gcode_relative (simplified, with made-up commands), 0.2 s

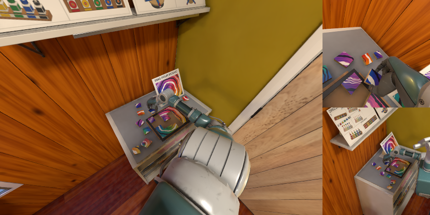R 463 -438 930, 2 3 -100, 100 0 2, 26, tips 15 18 124, 15 74 125, 6 45 63, -10 41 57, -21 41 52. Base. Head -53 49. Camera 98 -68 1557, 40 -52 -76, -80 -60 0

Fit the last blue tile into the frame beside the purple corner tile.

G91 G1 X-16.0 Y11.9 Z-0.5 A0.7 B0.1 C13.3 S11.1
M100 (little) -0.4 1.1 -0.8
